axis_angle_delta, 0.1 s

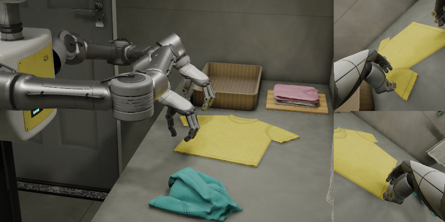R 542 102 59, 0 0 -100, 98 -18 0, 34, tips 15 26 134, 25 75 135, 6 76 135, -11 76 131. L 549 349 59, 0 0 -100, -98 19 0, 39, tips 14 -23 134, 25 -79 135, 6 -79 135, -11 -79 131. Base. Camera 798 -1297 726, -20 90 -38, 98 21 0

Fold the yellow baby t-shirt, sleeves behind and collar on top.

right position: 0.0 0.0 -0.4; gripper: 3.4; thumb: 0.0 0.0 0.0; index: 0.0 0.0 0.0; middle: 0.0 -0.1 0.0; ring: 0.0 0.0 0.0
left position: -0.1 0.1 -0.4; gripper: 4.0; thumb: 0.0 0.0 0.0; index: 0.0 0.0 0.0; middle: 0.0 -0.1 0.0; ring: 0.0 0.0 0.0
